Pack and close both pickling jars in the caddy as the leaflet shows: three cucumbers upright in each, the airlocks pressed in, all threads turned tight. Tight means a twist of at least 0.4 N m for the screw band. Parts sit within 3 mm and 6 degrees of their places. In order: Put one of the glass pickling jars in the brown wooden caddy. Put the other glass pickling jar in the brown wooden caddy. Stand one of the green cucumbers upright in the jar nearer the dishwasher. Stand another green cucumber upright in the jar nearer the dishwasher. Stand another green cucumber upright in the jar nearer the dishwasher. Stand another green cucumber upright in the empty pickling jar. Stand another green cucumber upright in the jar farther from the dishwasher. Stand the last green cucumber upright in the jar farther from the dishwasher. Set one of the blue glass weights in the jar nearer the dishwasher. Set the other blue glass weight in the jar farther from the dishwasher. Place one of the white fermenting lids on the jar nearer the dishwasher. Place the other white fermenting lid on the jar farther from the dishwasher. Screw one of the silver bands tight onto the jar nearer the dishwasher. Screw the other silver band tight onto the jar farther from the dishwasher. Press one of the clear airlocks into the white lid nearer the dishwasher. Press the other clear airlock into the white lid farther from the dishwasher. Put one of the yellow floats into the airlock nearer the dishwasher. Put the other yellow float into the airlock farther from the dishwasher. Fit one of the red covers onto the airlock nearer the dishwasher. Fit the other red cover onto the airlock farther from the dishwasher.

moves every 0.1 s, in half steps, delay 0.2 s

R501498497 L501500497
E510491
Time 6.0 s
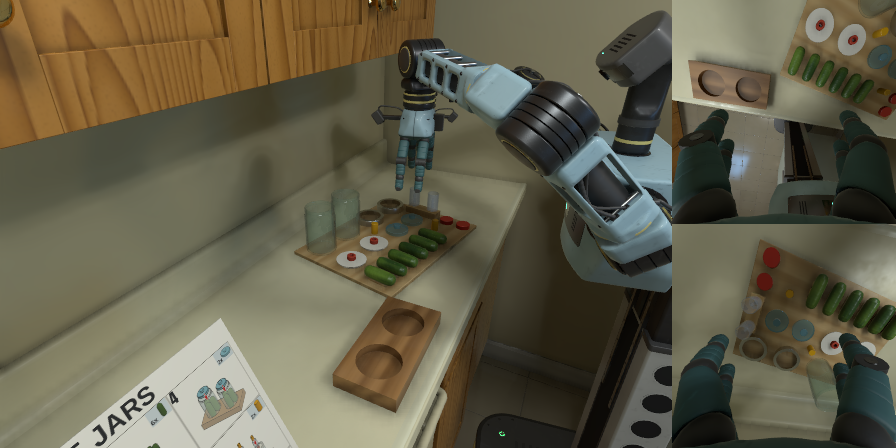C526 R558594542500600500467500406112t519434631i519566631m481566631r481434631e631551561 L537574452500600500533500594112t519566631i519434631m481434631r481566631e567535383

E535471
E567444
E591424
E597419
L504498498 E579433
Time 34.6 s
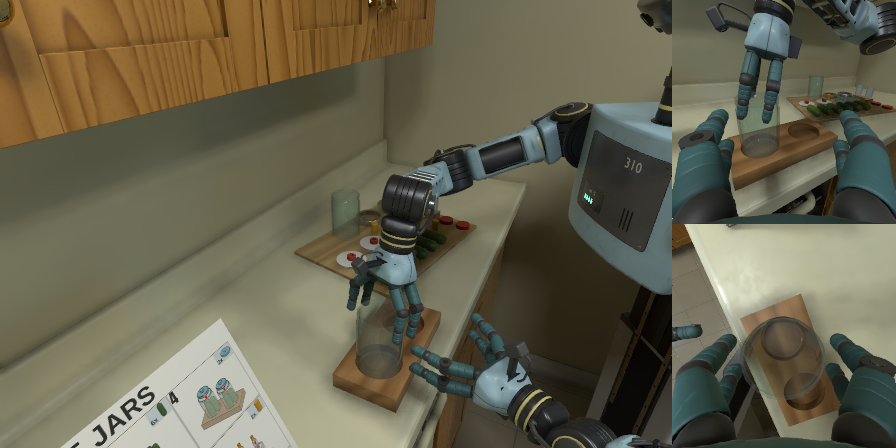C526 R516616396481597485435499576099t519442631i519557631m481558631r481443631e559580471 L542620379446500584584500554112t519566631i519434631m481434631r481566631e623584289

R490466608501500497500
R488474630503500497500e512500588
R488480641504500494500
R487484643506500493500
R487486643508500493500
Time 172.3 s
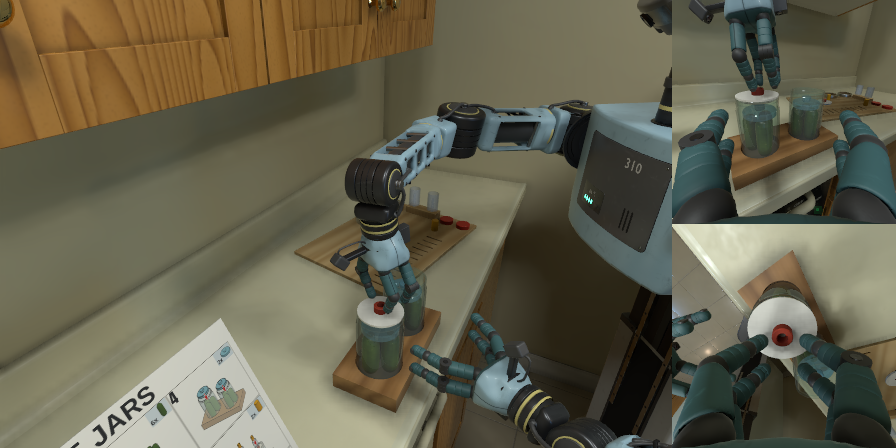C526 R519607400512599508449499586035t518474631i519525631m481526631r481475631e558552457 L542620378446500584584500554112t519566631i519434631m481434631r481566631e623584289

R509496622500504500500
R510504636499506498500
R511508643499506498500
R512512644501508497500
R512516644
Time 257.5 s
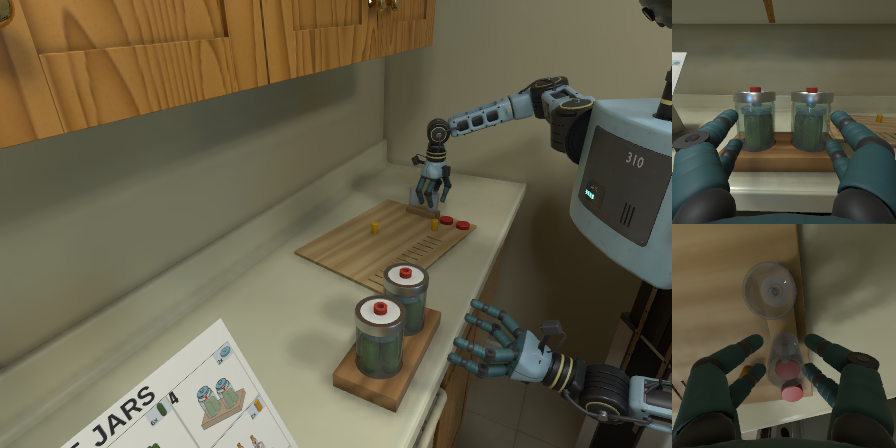C526 R572636557500600500577500564042t519471631i519529631m481529631r481471631e641555538 L554626392414483547548500588096t519557631i519444631m481444631r481556631e661610326

Rt500511500i500489500m500489500r500512500
Rt500511500i500489500m500489500r500511500
Rt500502500i500496499m500496499r500504499
Rt500508497i500486495m500486495r500514495
Rt500515493i500476489m500476489r500524488
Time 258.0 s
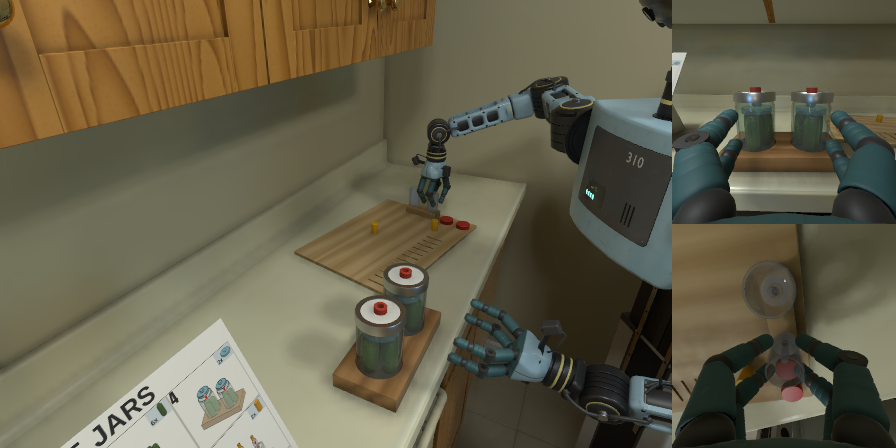C526 R572636557500600500577500564017t519484631i519517631m481517631r481484631e641555538 L554626392414483547548500588096t519557631i519444631m481444631r481556631e661610326

Rt500519491i500472485m500472485r500529484
Rt500517492i500474486
Ri500474486m500475486
Rt499515493m500476487
hold
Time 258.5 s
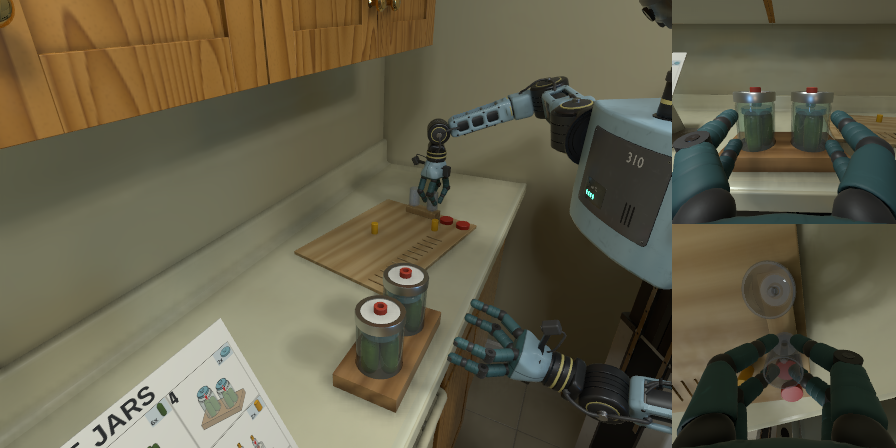C526 R572636557500600500577500564011t520487629i519514630m481512629r481488630e641555538 L554626392414483547548500588096t519557631i519444631m481444631r481556631e661610326

hold
R499474498
R498450496e512504497
R495436483500498500500
R490436465
R479442433500494500500
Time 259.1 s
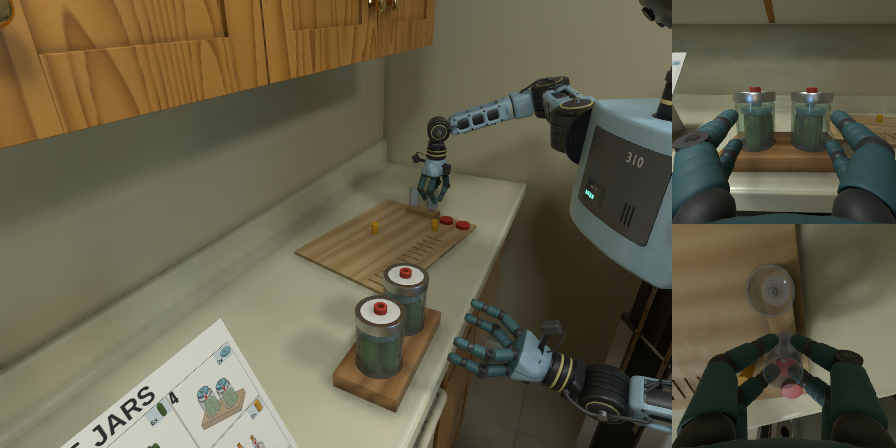C526 R572632557500600500577500564011t520487629i519514630m481512629r481488629e643555537 L553626392414483547548500588096t519557631i519444631m481444631r481556631e661610326

R468446405500492500500
R461450384500486500500
R457454373499480498500
R457458368499476498500
R456460367497474499500i501473485m501477487r501525486
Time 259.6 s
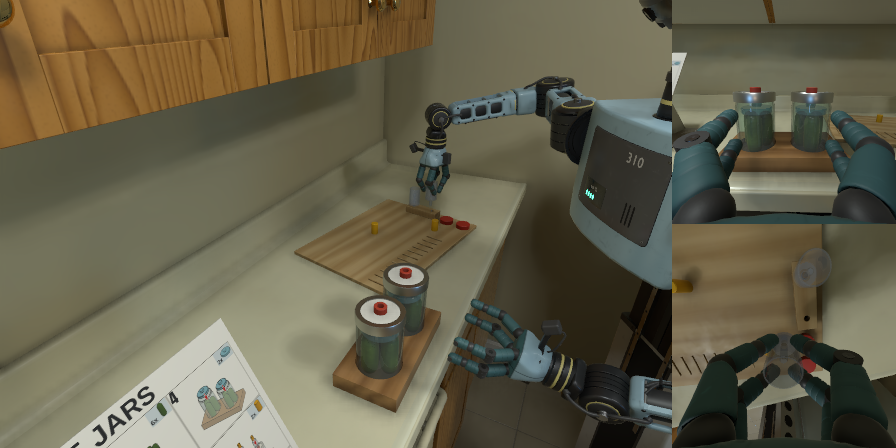C526 R566620541500600501573500568011t520487629i519514630m481512629r481488629e641554538 L554626392414483547548500588096t519557631i519444631m481444631r481556631e661610326

R456462367498472501500
R456464367498472501500
R456466367498470501500
R455466365498470501500
R455466365498470501500
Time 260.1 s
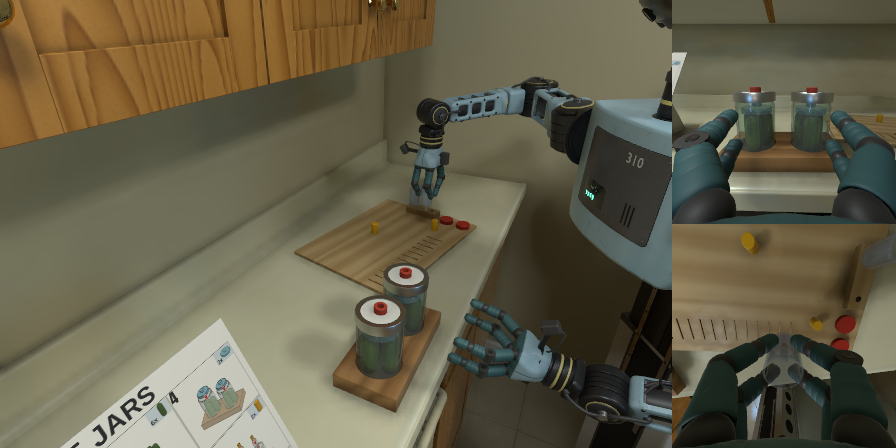C526 R556612512500600501557500582010t520487629i519514630m481512629r481488629e627556540 L554626392414483547548500588096t519557631i519444631m481444631r481556631e661610326

R455468365500472500500
R455468365500472500500e375504473 Le501500502
R457470364500472500500e372498462
R458470366498472501500e374494452
R458470366498472501500t498515493i501473485m501477487r501526485e378492440
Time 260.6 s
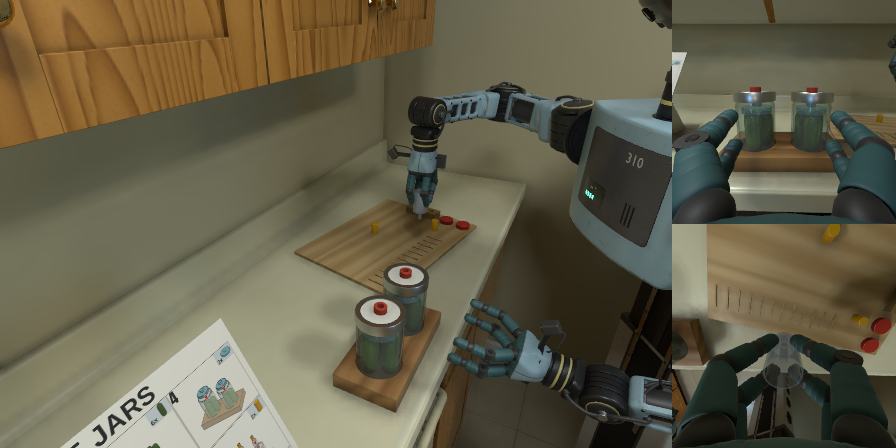C526 R548606488500600501542499591010t520487629i519514630m481512629r481488629e603558536 L553626392414483547548500588096t519557631i519444631m481444631r481556631e661610326

R456470367498472501500i501473485m501477487r501526485
R456472367498470501500i501473485m501477487r501525485
R457474364498470501500i501473485m501477487r501525485
R457474364498470501500i501473485m501477487r501525486
R457474364498472501500i501473485m501477487r501525486
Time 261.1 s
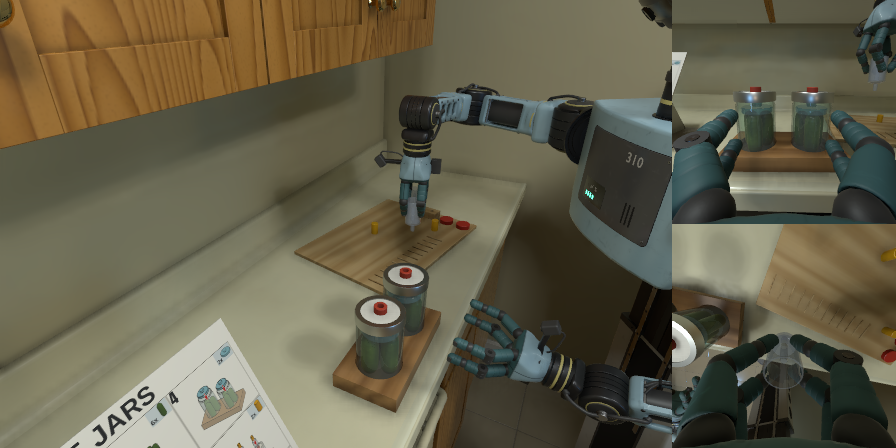C526 R538600459500600501520499598010t519487629i519514630m481512629r481488629e579556522 L553626392414483547548500588096t519557631i519444631m481444631r481556631e661610326

R458476366498472501500i501473485m501477487r501525486
R458476366499472503500i501473485m502477487r502525486
R456478367499472503500i502473485m502477487r502525486 L502498499
R455480365499472503500i502473485m502477487r502525486
R455482365499472503500i502473485m502477487r502525486
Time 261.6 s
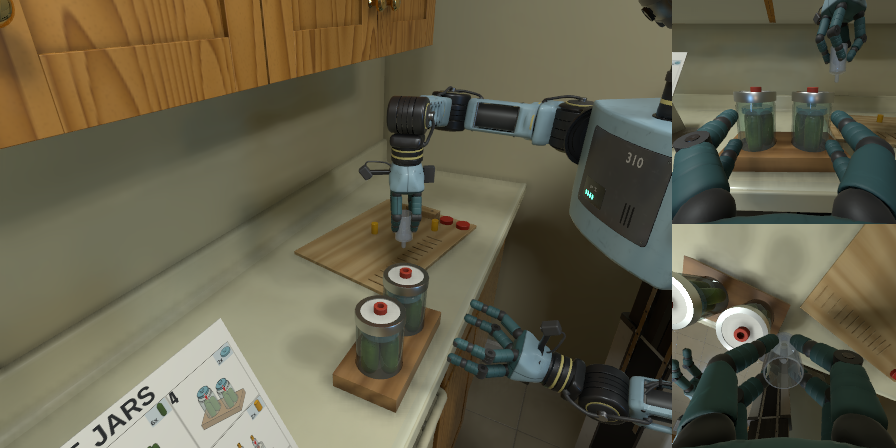C526 R529596434501600501503499600010t519487629i519514630m481512629r481488629e562554498 L553626392414483547548500588096t519557631i519444631m481444631r481556631e661610326

R455484365499476503500i502473485m502477487r502525486
R457488368499480503500i502473485m502477488r502525486
R461496378497486503500i502473485m502477488r502525486
R466504395497490503500i502473485m502477488r502525486
R474518426i502473485m502477487r502525486
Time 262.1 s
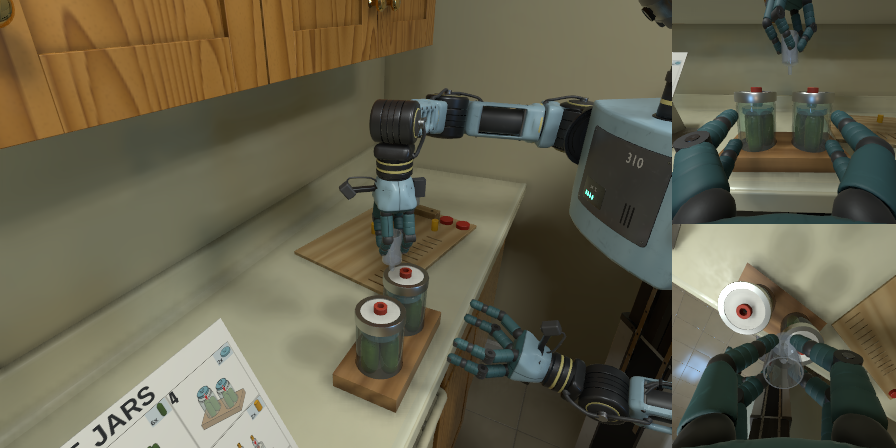C526 R519593404501600501484499599010t519487629i519514630m481512629r481488629e557550469 L553626392414483547548500588096t519557631i519444631m481444631r481556631e661610326

R485528459i502473485m502477487r502525486
R491526484i502473484m502477487r502525486
Ri502473484m502477487r502525486
Ri502473484m502477487r502525486
Ri502473485m502477487r502525486
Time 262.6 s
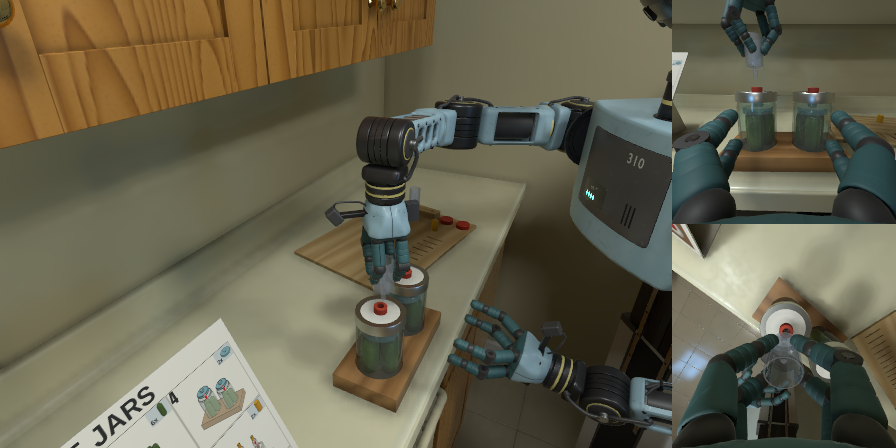C526 R516596394500600501482499598010t519487629i519514629m481512629r481488629e558551458 L553626392414483547548500588096t519557631i519444631m481444631r481556631e661610326

Ri502473485m502477487r502525486
Ri502473485m502477487r502525486
Ri502473485m502477487r502525486
Ri502473485m502477487r502525486
Ri502473485m502477487r502525486
Ri502473485m502477487r502525486
Ri502473485m502477487r502525486
Ri502473485m502477487r502525486
Ri502473485m502477487r502525486
Ri502473485m502477487r502525486
Ri502473485m502477487r502525486
Ri502473485m502477487r502525486
R504498505i502473485m502477487r502525486
R505498507i502473485m503477487r502525486
Ri502473485m503477487r503525486
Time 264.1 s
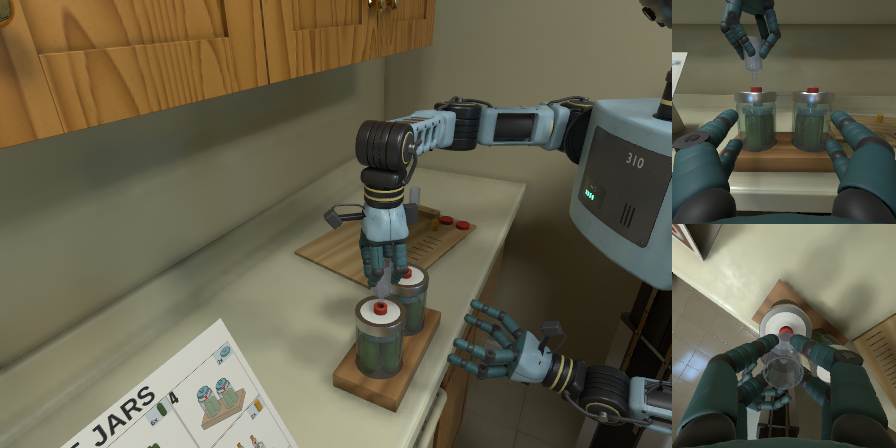C526 R516597394500600500482500598010t519487629i519514629m481512629r481488629e558551458 L553626392414483547548500588096t519557631i519444631m481444631r481556631e661610326

Ri502473485m503477487r503525486
Ri503473485m503477487r503525486
Ri503473484m503477487r503525486
Ri503473484m503477487r503525486
R503500501i503473484m503477487r503525486
R501504502i503473485m503477487r503525486
R499508503i503473485m503477487r503525486
R499512503i503473484m503477487r503525486
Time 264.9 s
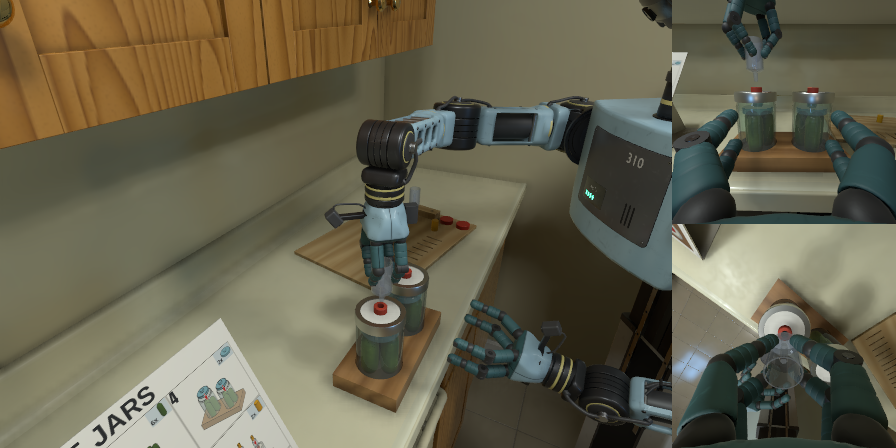C526 R516597395500600500482500598010t519487629i519514629m481512629r481488629e557552459 L553626392414483547548500588096t519557631i519444631m481444631r481556631e661610326

R501512502i503473484m503477487r503525486
R501514502i503473484m503477487r503525486
R503512501i503473484m503477487r503525486
R503512501i503473484m503477487r503525486
R503512501i503473484m503477487r503525486
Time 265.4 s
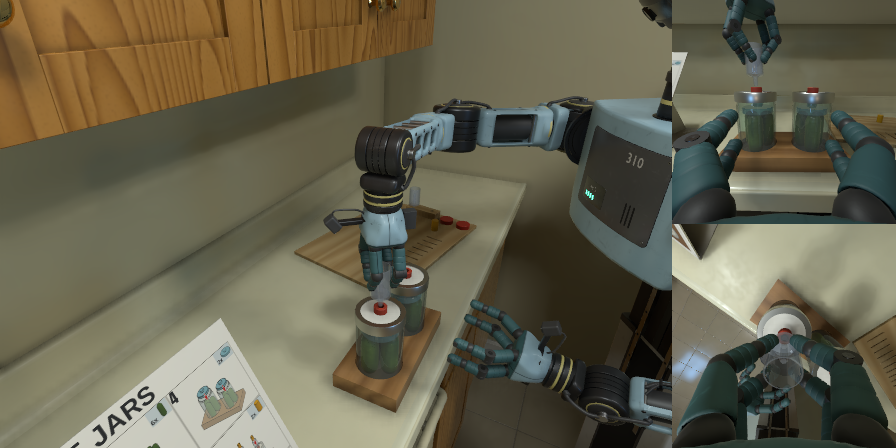C526 R515600395500600500482500598010t519487629i519514629m481512629r481488629e557553459 L553626392414483547548500588096t519557631i519444631m481444631r481556631e661610326

R503514503i503473484m503477487r503525486
R502514504i503473484m503477487r503525486
R502514504i503473485m503477488r503525486
R503514501i503473484m503477487r503525486
R503512501i503473484m503477487r503525486
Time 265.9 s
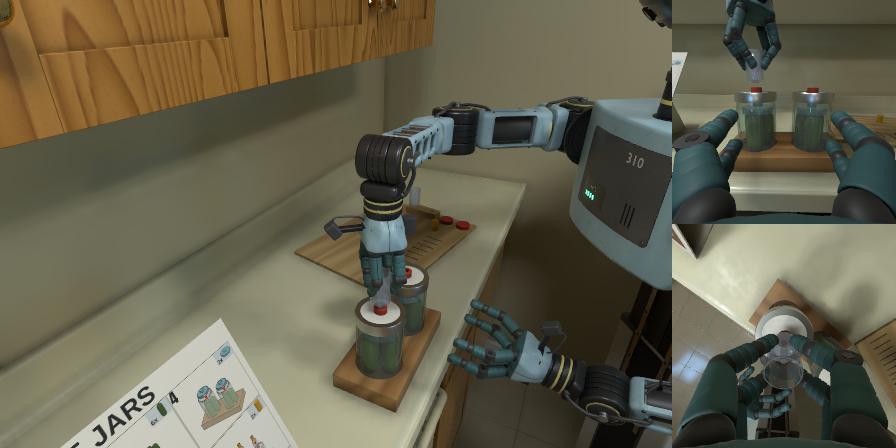C526 R515603395500600500482500598010t519487629i519514629m481512629r481488629e557554459 L553626392414483547548500588096t519557631i519444631m481444631r481556631e661610326

R503512501i503473484m503477487r503525486
R503514501t498515493i503473484m503477487r503525486
R501516502i503473485m503477488r503525486
R500520500t498514494i503473485m503477488r503525486
R500520500i503474485m503477488r503525486
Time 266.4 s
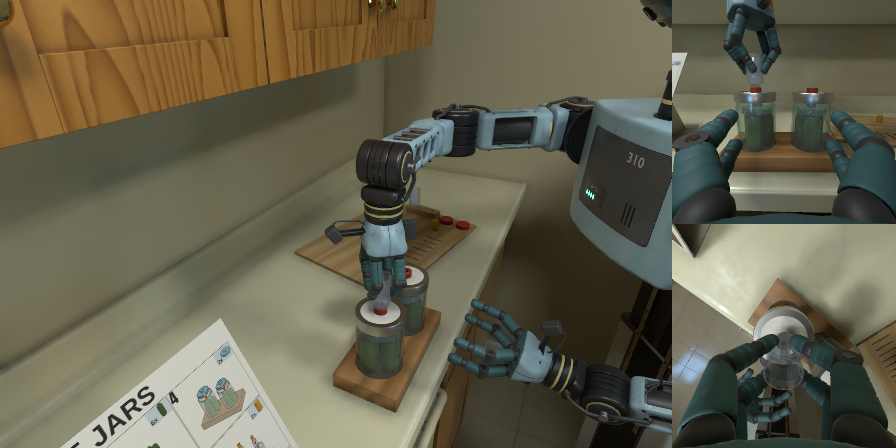C526 R516604395499600500482500598010t519488629i519513629m481512629r481488629e557555459 L554626392414482547548500588096t519557631i519444631m481444631r481556631e661610326

Ri503474485m503477488r503525486
R500518500t499515493i500475486m500475486
R498500501
hold
hold
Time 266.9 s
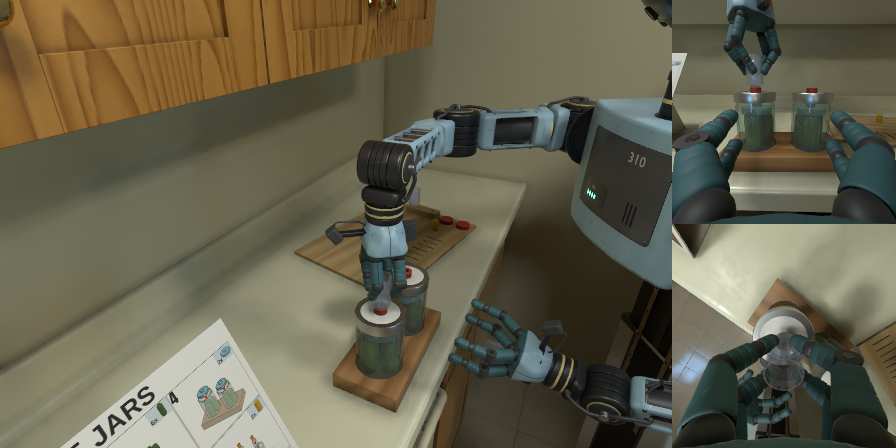C526 R516604395499600500482500598010t519488628i519514629m481512629r481488629e557555459 L554626392414482547548500588096t519557631i519444631m481444631r481556631e661610326

R500502500
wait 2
R503502501
R503500501
R503498501
hold
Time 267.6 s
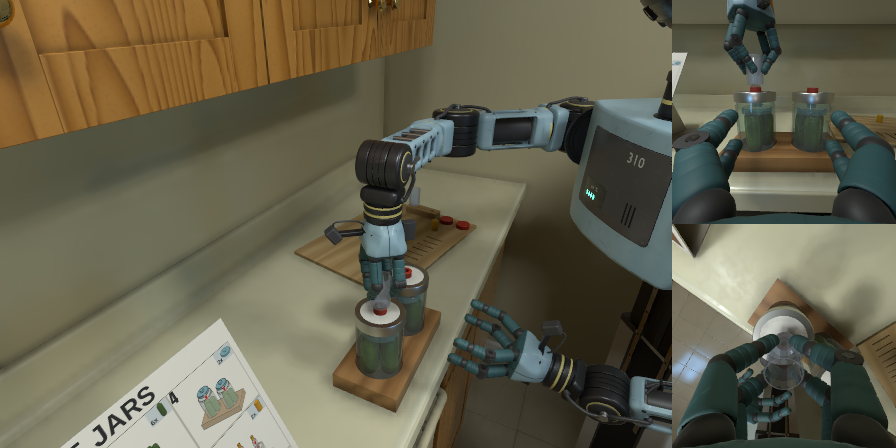C526 R515604395500600500482500598010t520488629i519514629m481512629r481488629e557555459 L553626392414483547548500588096t519557631i519444631m481444631r481556631e661610326

hold
hold
R503496501
hold
hold
hold
R503494501
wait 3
R503494503
R503492503
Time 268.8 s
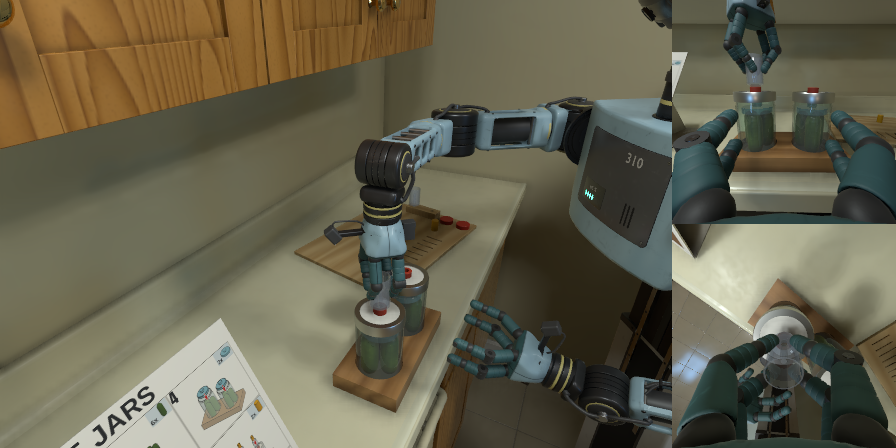C526 R515604395500600500482500598010t520488629i519514629m481512629r481488629e557555459 L553626392414483547548500588096t519557631i519444631m481444631r481556631e661610326

hold
hold
hold
R503498503
hold
hold
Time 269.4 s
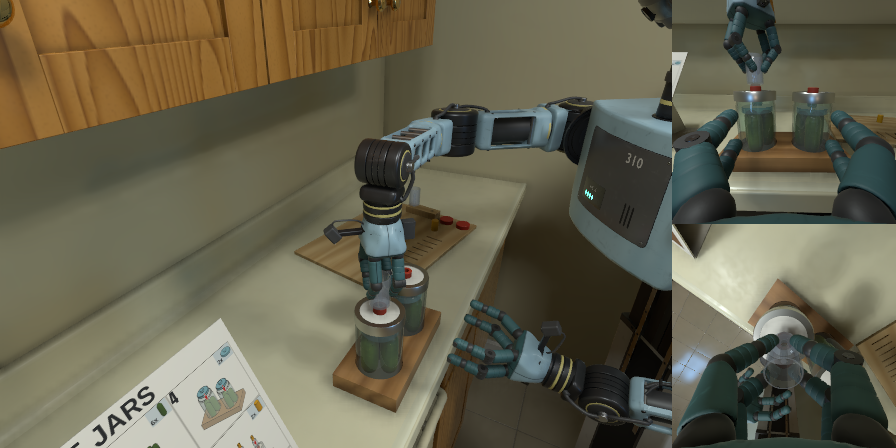C526 R515604395500600500482500598010t520488629i519514629m481512629r481488629e557555459 L553626392414483547548500588096t519557631i519444631m481444631r481556631e661610326

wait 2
Rt499508497i500485494m500486494r500515493
Rt500501500i500499500m500499500r500501500
Rt500498500i500502500m500502500r500498500
Rt500496500i500503500m500503500r500496500
R503498501t499490500i500508500m500510500r500490500
Rt499487501i500511500m500513500r500487500
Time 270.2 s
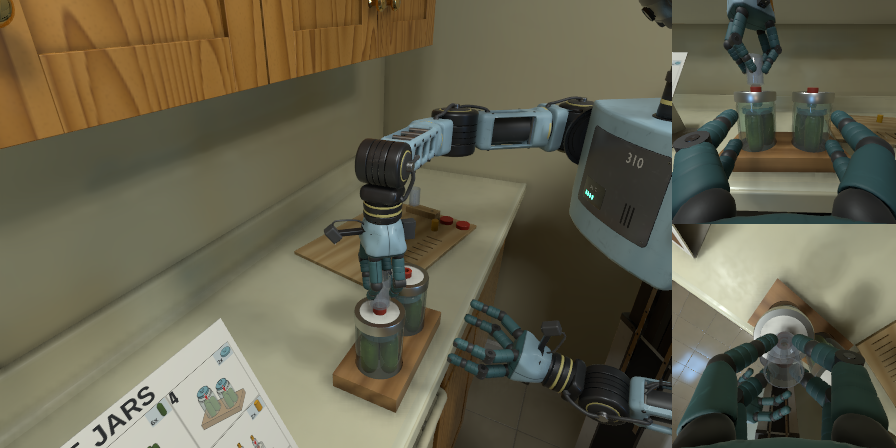C526 R515604395500600500482500598016t520485629i519517630m481515630r481485630e557555459 L553626392414483547548500588096t519557631i519444631m481444631r481556631e661610326

Rt499491501i500511500m500513500r500489500
Ri500505501m500508501r500495501
Rt500499501i500501501m500502501
Rm500499501
hold
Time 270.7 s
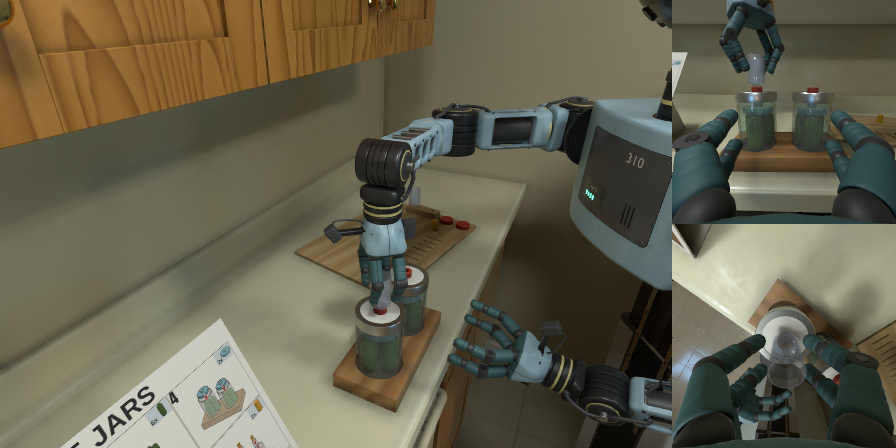C526 R515604395500600500482500598039t519473631i519528631m481529631r481473631e557555459 L553626392414483547548500588096t519557631i519444631m481444631r481556631e661610326

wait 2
R503472501
R503446503t500498500i500502500m500502500r500498500
R504428509
R508430520
R515446552
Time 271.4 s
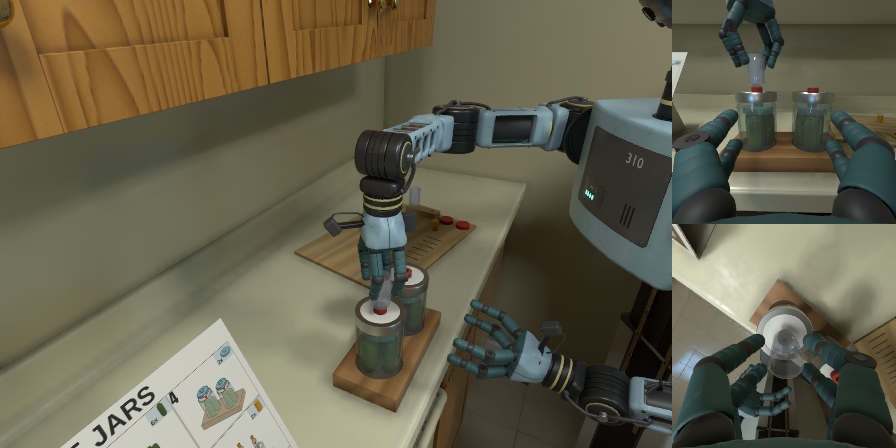C526 R515597395500600500482500598041t519472631i519528631m481528631r481472631e557552459 L553626392414483547548500588096t519557631i519444631m481444631r481556631e661610326

R521462584
R529478613
R534486631
R538494640
R539498642
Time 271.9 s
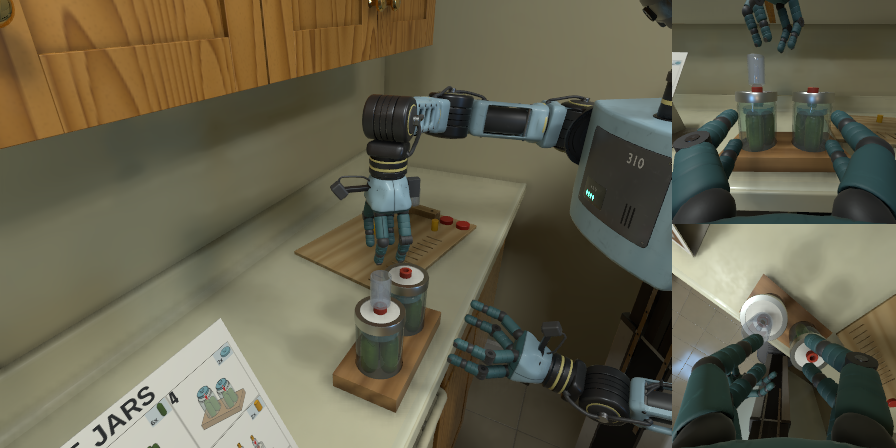C526 R520589413499600499482500598042t519471631i519529631m481529631r481471631e557549476 L553626392414483548548500588096t519557631i519444631m481444631r481556631e661610326

R539502642
R538504640
R538506640
R538508640
R539510642
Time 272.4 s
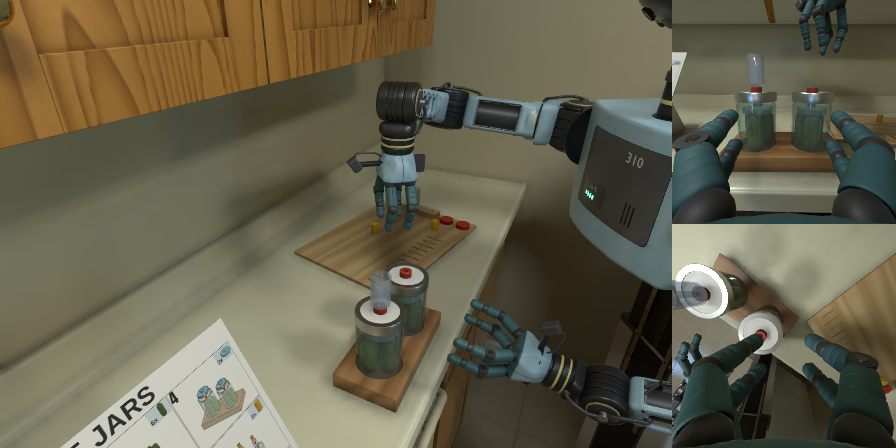C526 R527590441499600499482501598042t519471631i519529631m481529631r481471631e564552503 L553626392414483548548500588096t519557631i519444631m481444631r481556631e661610326

R539510642
R538512640
R540512639
R539514637501500497500
R537516638
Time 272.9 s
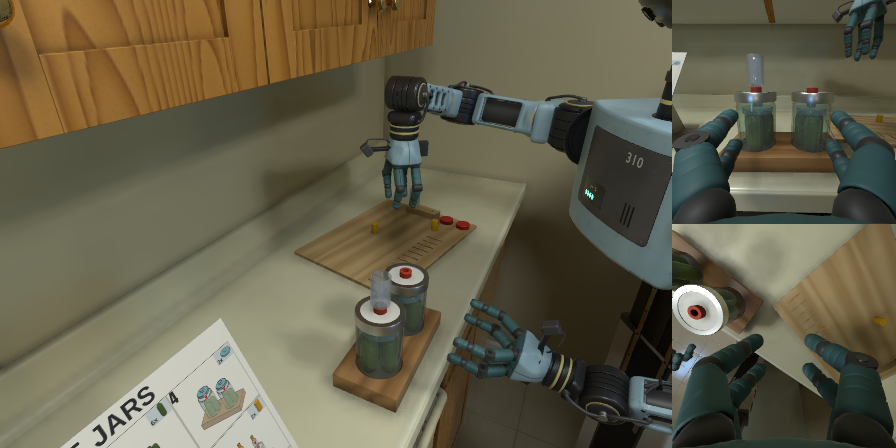C526 R533592467499600499482501598042t519471631i519529631m481529631r481471631e581555524 L553626392414483548548500588096t519557631i519444631m481444631r481556631e661610326

R537516638
R537518638
R539518637
R539520637
R538520636
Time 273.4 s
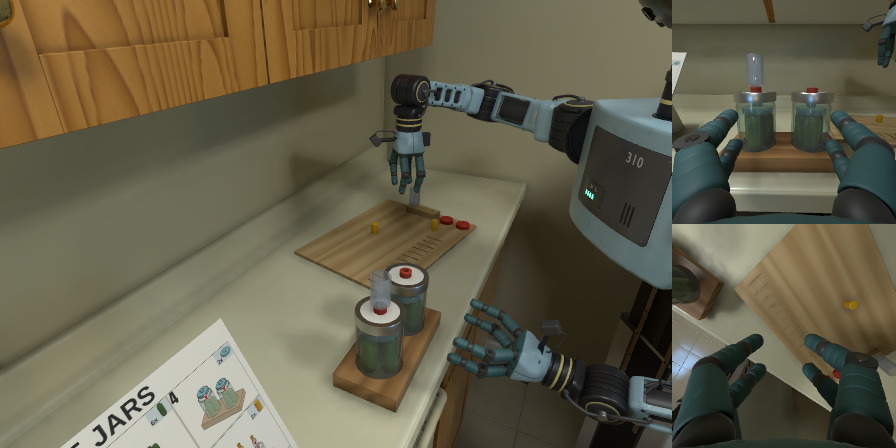C526 R541596498500600499482501598042t519471631i519529631m481529631r481471631e603557536 L553626392414483548548500588096t519557631i519444631m481444631r481556631e661610326

R538522636
R538524636
R536526636
R536528635
R536530635e553498502
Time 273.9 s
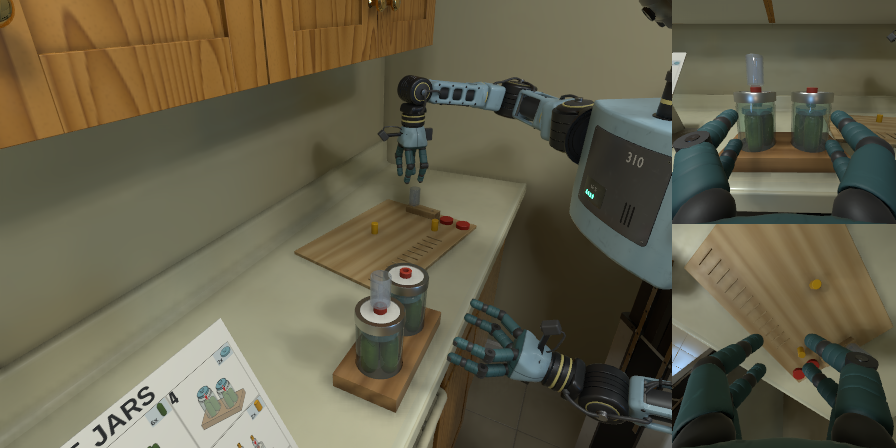C526 R548601526500600499482501598042t519471631i519529631m481529631r481471631e621556540 L553626392414483548548500588096t519557631i519444631m481444631r481556631e661610326

R537534632e543500500
R536538630e532504500
R535544628
R534550625
R530560611
